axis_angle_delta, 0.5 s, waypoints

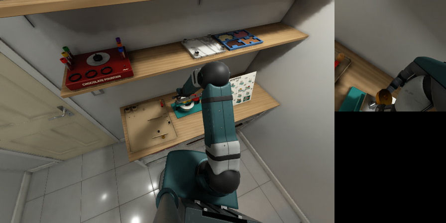R 623 192 206, 0 0 -100, 95 30 0, 14, tips 16 28 124, 15 67 126, 7 45 63. Base. Head 10 58. Camera 8 185 963, 52 9 -85, 17 -99 0

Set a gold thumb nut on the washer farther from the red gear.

position: -0.1 -0.1 -1.2; rotation: 0.79 0.11 0.60 0.1; gripper: 0.0; thumb: 0.0 0.6 -0.1; index: 0.1 -0.7 -0.1; middle: 0.0 0.0 0.0
base: 0.0 0.0 0.0
head: 0.1 0.0
